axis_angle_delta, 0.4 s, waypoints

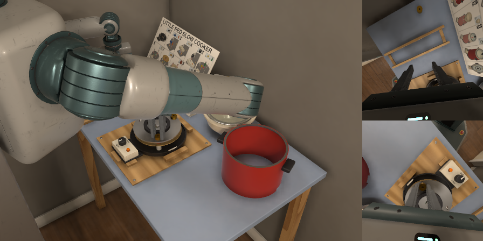R 473 -19 91, 0 -1 -100, -28 96 -1, 25. L 583 270 149, 0 0 -100, 81 -58 0, 64. Base. Camera -252 -665 961, 62 46 -64, 58 -81 -2

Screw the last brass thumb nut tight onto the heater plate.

right position: -0.1 0.0 0.0; rotation: 0.00 0.01 1.00 51.8; gripper: 4.0
left position: 0.0 0.0 0.0; rotation: -0.38 -0.29 -0.88 0.5
base: 0.0 0.0 0.0
